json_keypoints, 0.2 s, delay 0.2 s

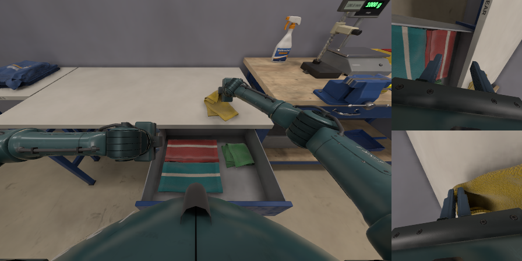R 783 -156 878, 83 1 -56, -56 1 -83, 6. L 418 146 888, 66 -1 -75, 75 -1 66, 57. Base. Head 0 46. Camera 110 0 1257, 70 0 -72, 0 -100 0
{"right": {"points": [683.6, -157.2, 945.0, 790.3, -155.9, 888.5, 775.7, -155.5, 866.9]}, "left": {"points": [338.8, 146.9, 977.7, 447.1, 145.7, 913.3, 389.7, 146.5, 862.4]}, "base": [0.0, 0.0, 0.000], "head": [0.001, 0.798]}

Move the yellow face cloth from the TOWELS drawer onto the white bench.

{"right": {"points": [684.4, -157.1, 943.7, 790.8, -155.9, 886.8, 777.1, -155.5, 866.5]}, "base": [0.0, -0.1, 0.000], "head": [-0.001, 0.798]}
